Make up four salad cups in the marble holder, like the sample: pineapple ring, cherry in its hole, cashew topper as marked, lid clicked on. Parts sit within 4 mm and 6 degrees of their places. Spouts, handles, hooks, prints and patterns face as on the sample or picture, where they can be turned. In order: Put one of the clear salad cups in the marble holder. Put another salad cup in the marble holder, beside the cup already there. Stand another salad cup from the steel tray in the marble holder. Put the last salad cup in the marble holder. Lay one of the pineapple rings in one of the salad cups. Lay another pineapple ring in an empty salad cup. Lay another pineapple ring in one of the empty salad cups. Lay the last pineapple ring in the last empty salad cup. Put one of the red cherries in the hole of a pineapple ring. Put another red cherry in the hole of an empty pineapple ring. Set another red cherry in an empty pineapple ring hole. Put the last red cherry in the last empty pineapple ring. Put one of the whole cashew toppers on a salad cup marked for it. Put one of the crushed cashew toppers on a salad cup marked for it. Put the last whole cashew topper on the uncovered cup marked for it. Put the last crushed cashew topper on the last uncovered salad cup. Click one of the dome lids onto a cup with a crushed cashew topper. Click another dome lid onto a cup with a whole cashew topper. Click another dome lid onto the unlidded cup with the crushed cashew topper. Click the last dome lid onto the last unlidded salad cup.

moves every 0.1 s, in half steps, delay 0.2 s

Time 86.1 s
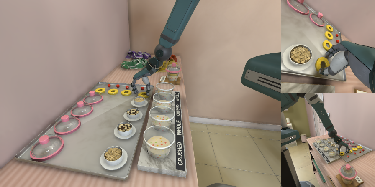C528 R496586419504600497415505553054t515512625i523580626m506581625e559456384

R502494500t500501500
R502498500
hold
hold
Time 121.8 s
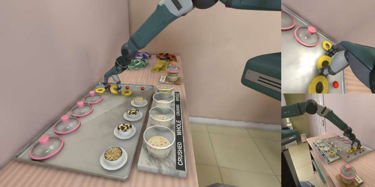C528 R458587429504600498412504548054t515511625i524580625m506580625e547483385

hold
R500504500500500500500t500501500
R502504500t500505500i500498500m500498500
R506504499t500506500i500497500
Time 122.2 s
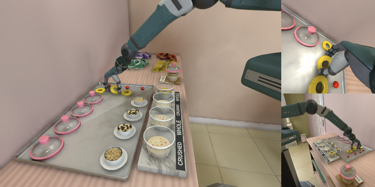C528 R458587429504600498412504548054t515511625i524580625m506580625e547483385

R506502497500500498500t500507500m500497500
R504504497t500504500m500499500
R504504499497500496500t500503500m500499500
R504502499497500496500t500502500
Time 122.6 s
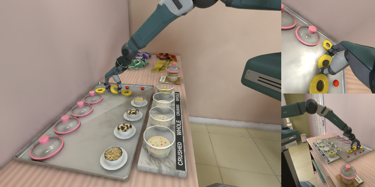C528 R459587428505600497412506548047t515515625i524577625m506578625e547482385

R502500500497500494500
R500498500497500492500t500504500i500496500m500496500
R498498500497500492500t500505499i500495499
R498496500494500491500t500506499i500495499m500496499
